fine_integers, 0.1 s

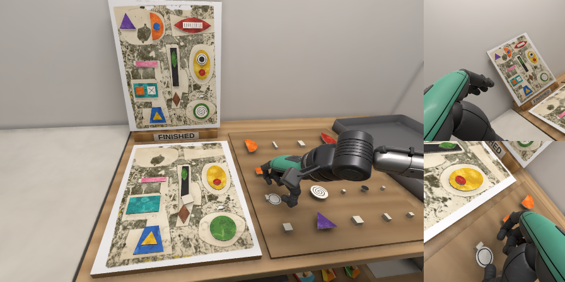R 464 -233 34, -1 0 -100, 96 28 -1, 25, tips 16 19 107, 16 75 107, 6 43 74, -9 40 66, -21 39 59. L 355 362 303, 49 -45 -75, -72 26 -64, 96, tips 15 12 123, 21 -106 124, 4 -106 125, -13 -107 122, -28 -104 102. Base. Head -9 26. Camera 165 -14 423, 80 -14 -58, -15 -99 3
46374,-23339,3398,-18868,-25080,93,2469,1612,1937,10678,1632,7495,10749,596,4315,7390,-948,4039,6580,-2127,3916,5940,35530,36241,30344,-14844,23396,-10200,9600,1511,1200,12309,2106,-10567,12423,401,-10621,12529,-1251,-10690,12154,-2811,-10440,10220,0,0,0,-1557,4538

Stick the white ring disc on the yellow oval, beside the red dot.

46385,-23324,2568,-16706,-26525,-22,2474,1604,1918,10679,1634,7501,10744,594,4316,7401,-955,4059,6567,-2104,3926,5921,35530,36247,30343,-14844,23395,-10201,9600,1510,1199,12309,2106,-10566,12423,401,-10621,12530,-1251,-10689,12154,-2811,-10439,10220,3,4,1,-1555,4541
